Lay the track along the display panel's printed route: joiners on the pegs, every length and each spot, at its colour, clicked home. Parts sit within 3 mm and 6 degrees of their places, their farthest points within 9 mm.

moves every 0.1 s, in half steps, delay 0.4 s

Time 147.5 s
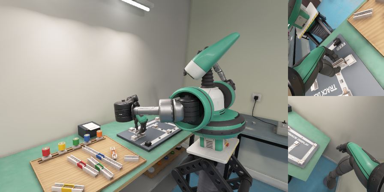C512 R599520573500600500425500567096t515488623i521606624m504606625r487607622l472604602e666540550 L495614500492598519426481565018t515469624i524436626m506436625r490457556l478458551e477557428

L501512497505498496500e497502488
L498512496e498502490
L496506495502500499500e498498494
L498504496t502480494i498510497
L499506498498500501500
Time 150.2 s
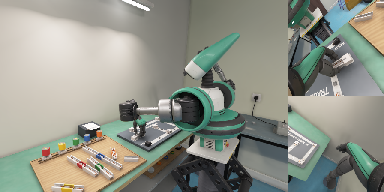C512 R599520573500600500425500567096t515488623i521606624m504606625r487607622l472604602e666540550 L494621501497600502425497566023t514471625i524434626m507433626r490457556l478458551e481560439

Lm500501500l500501503
Lr500500502l500500503
Lr500500502l500500502
Lr500500502
Lr500500502
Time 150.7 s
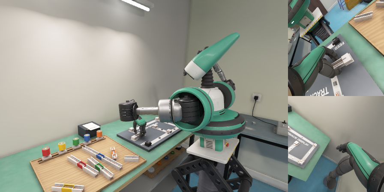C512 R599520573500600500425500567096t515488623i521606624m504606625r487607622l472604602e666540550 L494622501497600502425497566032t515476625i524430626m507429626r490459562l478460556e481560439

Lr500500502l501500501
hold
L500496500
L500492500l500501501
L500484500
L497480499
L494480502
L492486508499500498500
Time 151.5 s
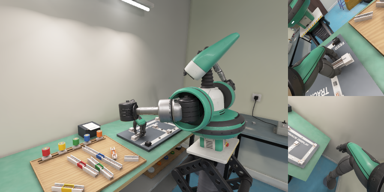C512 R599520573500600500425500567096t515488623i521606624m504606625r487607622l472604602e666540550 L494621501497600502425497566031t515476625i524430626m507430626r490460566l479460559e481560439

L487494515498500496500
L481500517498500496500
L483506516498502496500
L489510509
L495514504
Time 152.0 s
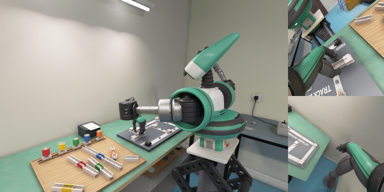C512 R599520572500600500425500567096t515488623i521606624m504606625r487607622l472604602e666540550 L493617502498600502425497566031t515476625i524430626m507430626r490460566l478461560e481559439

L498516501e502500504
L498520501e504502505
L496524502i500501499e504506505
L496532502e505512507
L495540504m499499501
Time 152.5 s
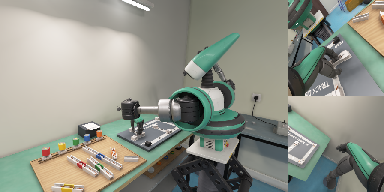C512 R599520573500600500425500567096t515488623i521606624m504606625r487607622l472604602e666540550 L490620505500600501425500566031t515476625i524430626m507430626r490460566l478461560e484560444

L492542506i499500500
L490544507
L490542507i499501501m499498503
Li499502501m499499503
L493542505i499503500
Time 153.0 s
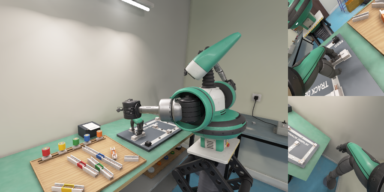C512 R600520572499600500425499567096t515488623i521606624m504606625r487607622l472604602e666540550 L490621505502600500425502567031t515476625i524430625m507431623r490460566l478461560e485560446

Li499504500m499500503
Lm499501503
L497530503i500505500
L502510499
L503498497i500505500
L504494498
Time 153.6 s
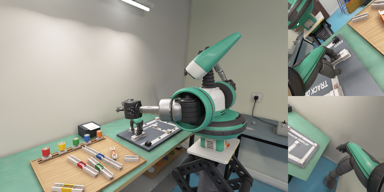C512 R600520572499600500425499567096t515488623i521606624m504606625r487607622l472604602e666540550 L490621505503600498426504567032t515476625i524428625m506430624r490460566l478461560e486560447

L502486499
L499476498503498503500
L494470492501494502500t500503500i499499500m501497500
L489470479500488500500i500495500m501497499
L479476461500480500500i500495500m501498498e476486449
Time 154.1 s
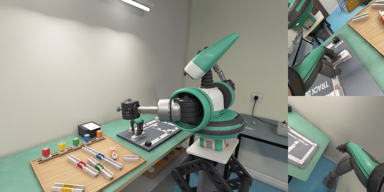C512 R599520573500600500425500567096t515488623i521606624m504606625r487607622l472604602e666540551 L490620505501600500425501567030t515476625i524431626m506431627r490460566l478461560e484560444

L472484445500472500500e472488429
L463492429500462500500i500498500e472494410
L457496416499454498500e475500393
L451500408499450498500e481498382
L449502402499450498500
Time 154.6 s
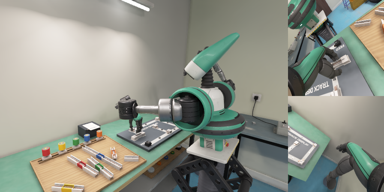C512 R599520573500600500425500567096t515488623i521606624m504606625r487607622l472604602e666540551 L487613500500600501419499559035t515479625i523429626m506428626r490460566l478461560e480557438

L448502400500450500500
L447500403500448500500
L447498403500448500500
L449500402499448498500
L449500402499448498500
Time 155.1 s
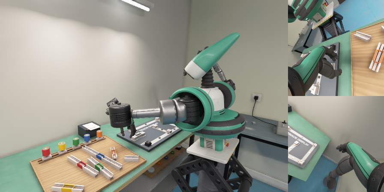C512 R599520573500600500425500567096t515488623i521606624m504606625r487607622l472604602e666540550 L475612478500600501402500522036t515479625i523427626m507428625r490460566l478461560e475556411

L447502403500448500500
L447500403500450500500
L448500400500450500500
L449500402500448500500
L447500403498448501500
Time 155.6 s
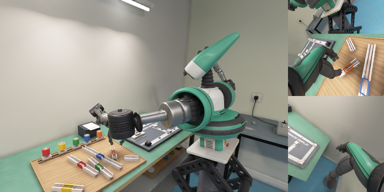C512 R599520573500600500425500567096t515488623i521606624m504606625r487607622l472604602e666540550 L462612453501600501403501476036t515479625i523427626m507428625r490460566l478461560e480555384

L447498403500448500500
L446500401500450500500
L446500401500450500500
L449500402498448501500
L449500402498448501500
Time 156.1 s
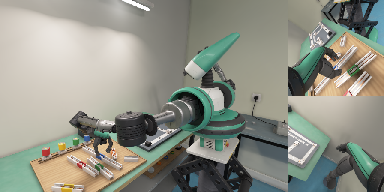C512 R599520572500600500425500567096t515488623i521606624m504606625r487607622l472604602e666540550 L448612428500600501423501436036t515479625i523427626m507428625r490460566l478461560e490551366

L450500404498450501500
Re501500502 L453502411498454501500e516502487
L458504422499458503500
L465508439501466502500
L475514452500476500500
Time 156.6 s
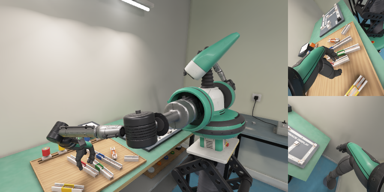C512 R599520572500600500425500567096t515488623i521606624m504606625r487607622l472604602e666540550 L435612404500600501459501409036t515479625i523427626m507428625r490460566l478461560e497547357

L485516470498484501500
L491512484
L497506493
L499502498500500500500
hold
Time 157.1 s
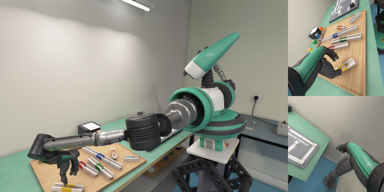C512 R599520572500600500425500567096t515488623i521606624m504606625r487607622l472604602e666540550 L426615387500600501489501401036t515479625i523427626m507428625r490460566l478461560e499547355

hold
L501504502
L499510503
L499520503
L497526503500502500500
L497530503
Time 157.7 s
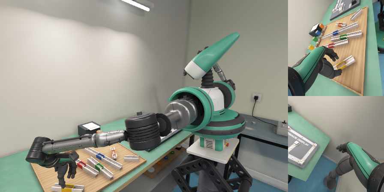C512 R599520573500600500425500567096t515488623i521606624m504606625r487607622l472604602e666540550 L425616385499600500491500400036t515479625i523427626m507428625r490460566l478461560e499548355

L498530501
L502524499
L500514500
L500506500
hold
